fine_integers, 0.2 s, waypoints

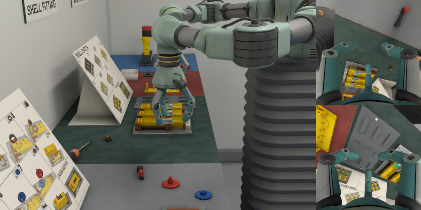R 480 -243 120, 0 0 -100, 0 100 0, 50, tips 0 -33 134, 28 17 133, -28 16 134. L 480 286 127, 0 0 -100, 62 78 0, 70, tips 0 44 147, 38 -21 147, -37 -21 147. Base. Camera 457 1388 519, 5 -95 -31, -100 -4 -3
48046,-24288,11957,-30,31389,-7,4954,0,-3272,13416,2839,1663,13325,-2842,1612,13362,48028,28622,12750,10373,29620,59,7047,0,4350,14699,3774,-2143,14690,-3715,-2125,14671,0,0,0

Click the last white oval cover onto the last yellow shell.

done
